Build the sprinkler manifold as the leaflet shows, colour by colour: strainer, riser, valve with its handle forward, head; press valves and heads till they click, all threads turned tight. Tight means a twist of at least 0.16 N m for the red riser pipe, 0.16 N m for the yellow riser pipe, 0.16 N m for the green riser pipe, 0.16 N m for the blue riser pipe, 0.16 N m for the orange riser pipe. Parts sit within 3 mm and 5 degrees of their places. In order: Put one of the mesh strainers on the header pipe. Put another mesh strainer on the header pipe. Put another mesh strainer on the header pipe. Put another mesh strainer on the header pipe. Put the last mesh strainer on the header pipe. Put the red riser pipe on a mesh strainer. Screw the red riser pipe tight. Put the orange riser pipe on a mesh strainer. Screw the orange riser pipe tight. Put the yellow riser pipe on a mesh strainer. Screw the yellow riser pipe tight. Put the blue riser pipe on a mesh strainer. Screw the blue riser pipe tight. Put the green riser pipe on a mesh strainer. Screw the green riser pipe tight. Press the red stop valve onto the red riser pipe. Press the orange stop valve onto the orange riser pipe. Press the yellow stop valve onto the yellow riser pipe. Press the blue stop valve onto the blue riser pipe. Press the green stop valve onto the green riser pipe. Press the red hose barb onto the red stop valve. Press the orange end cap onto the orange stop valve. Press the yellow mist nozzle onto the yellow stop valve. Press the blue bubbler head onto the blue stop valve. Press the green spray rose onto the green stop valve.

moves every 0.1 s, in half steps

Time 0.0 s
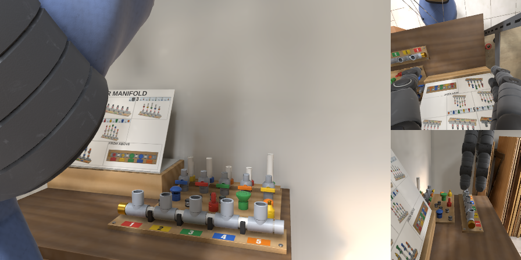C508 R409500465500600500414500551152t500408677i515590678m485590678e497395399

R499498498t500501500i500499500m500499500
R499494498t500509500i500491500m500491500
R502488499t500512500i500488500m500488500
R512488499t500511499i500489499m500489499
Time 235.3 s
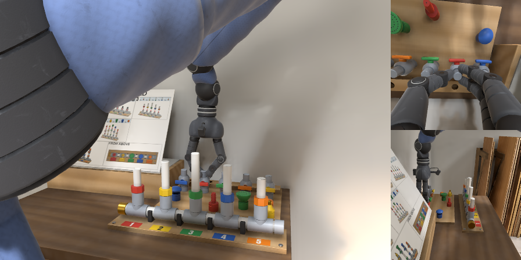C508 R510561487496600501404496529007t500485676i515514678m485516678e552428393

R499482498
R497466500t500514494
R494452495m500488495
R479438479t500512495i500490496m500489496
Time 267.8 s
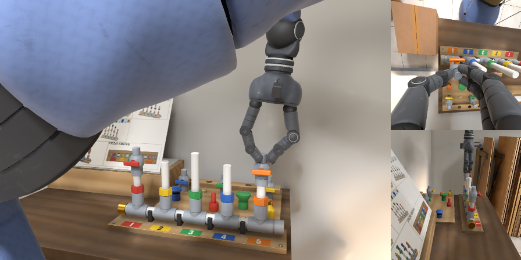C508 R541531416487599502405487527009t500484677i515513678m485518680e590430313

Rt500497499i500503499m500503499
Rt500492500i500509500m500507499
Rt500486500i500518500m500513499
Rm500510499
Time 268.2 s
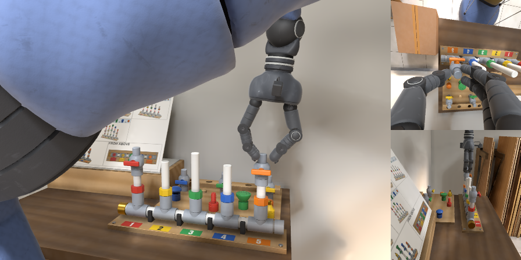C508 R541531416487599502405487527025t500476677i515522678m485525678e590430313

Rt500493500i500509500
Ri500502500
R497488500i500499500
R497470500e491486494
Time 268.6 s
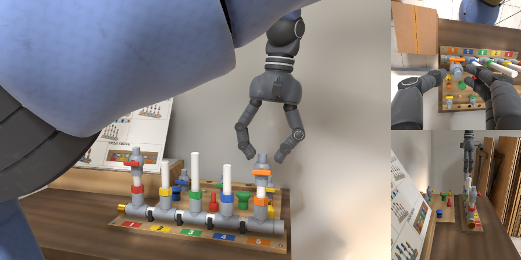C508 R541530416487599502405487527039t500469677i515531678m485530678e590429312

R501460517499500498500
R509464548
R517484575499500496500
R523512590e482490582
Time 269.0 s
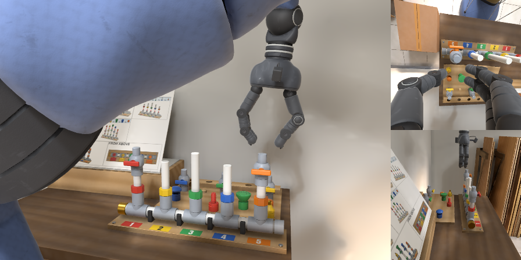C508 R544524426489599502404489527039t500469677i515530678m485531678e586424321

R524530595499502496500e482498589
R524534595501502494500e481506590
R523536593501502492500m500499500e481512590
R523538593501502492500e478516590
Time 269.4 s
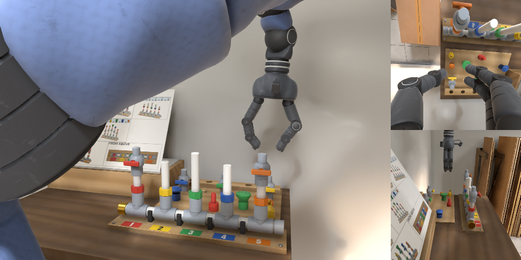C508 R551532447492600500404492528039t500469677i515530678m485531678e581424341

R523540593e475518589
R525542592501502494500
R522546581502502493500
R517554565502500493500
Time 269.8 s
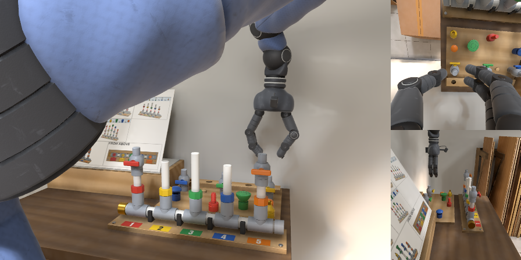C508 R557542467495600499404496529039t500469677i515530678m485530678e576428361

R512550542
R503538518
R498524501
R496512498
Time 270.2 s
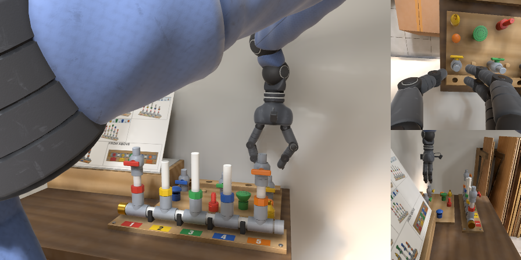C508 R559551472497600500404497529039t500469677i515530678m485530678e575433367

R496504498
hold
R497498500
hold
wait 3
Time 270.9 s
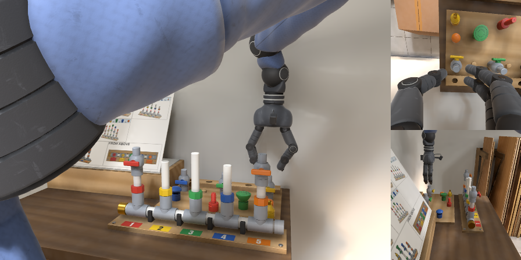C508 R558552472497600500404497529039t500469677i515530678m485530678e576434367

hold
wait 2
R499512498t500505500i500495500m500496500e500508507
R498528497e504516509
R498534497t500505500i500495500m500496500e507524510
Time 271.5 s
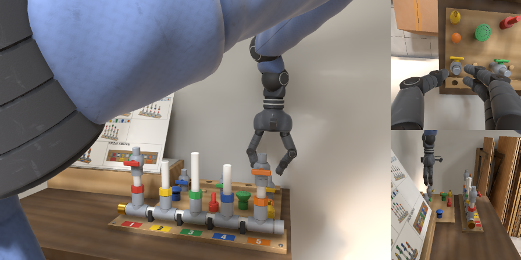C508 R558556472497600500404497529031t500473677i515526678m485527678e576435368

R499532498500502500500t500505500i500495500m500496500e508524507
R499524498t500505500i500495500m500496500
R499514498t500505500i500495500m500496500
R497506500t500505500i500495500m500496500
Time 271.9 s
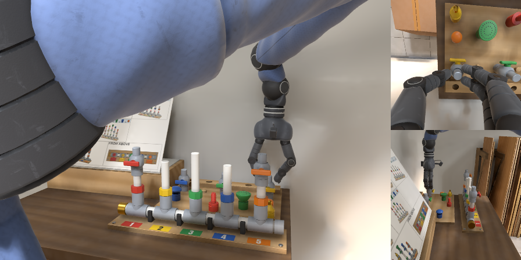C508 R559562472497600500405497530020t500479677i515521678m485522678e577438369

Rt500505500i500495500m500496500
Rt500505500i500495500m500496500
Rt500505500i500495500m500496500
Rt500505500i500495500m500496500
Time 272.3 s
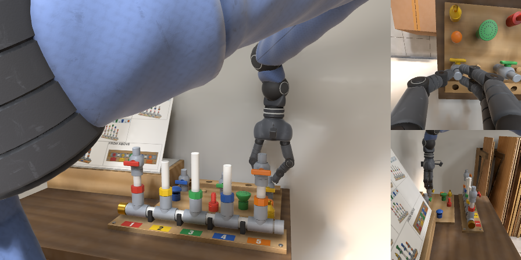C508 R559562472497600500405497530010t500484677i515515678m485518678e577439369

Rt500500499i500495500m500500501
Rt500504498i500497499m500498499
Rt500510496i500494497m500493497
Rt500512495i500493496m500492496
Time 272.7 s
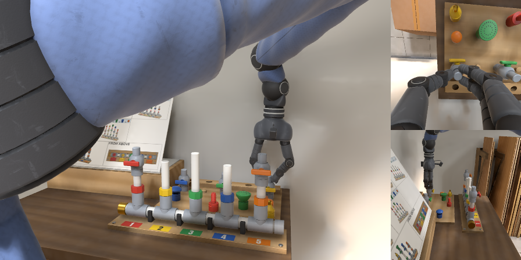C508 R559562472497600500405497530008t500485676i515514678m485517678e577439369

Rm500492497
Ri500492497m500491497
Rt500510496i500491497
R499496498t500511496m500490497
R499490498
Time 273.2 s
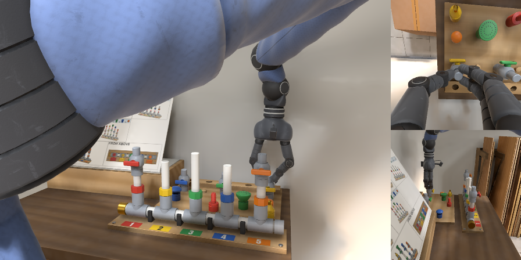C508 R559561472497600500405497530007t500486676i515514678m485518678e577439369

R497480500i500490496
R494462499t500511495m500489496
R488448494
R465438481500500500500t500512495m500488496
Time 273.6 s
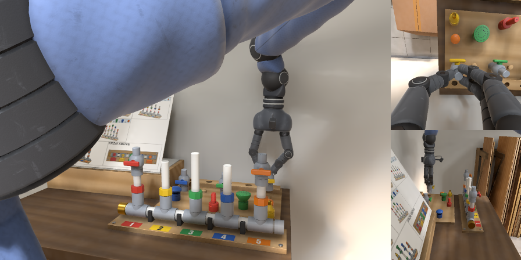C508 R557553471497600500405497530006t500487676i515513677m485518678e576435367

R441432469501498502500t500513494m500487495e495464476
R424436460500498503500t500514494i500490496m500486495e495464474
R416442456500500503500e498472474
R414450453500500503500e499478476
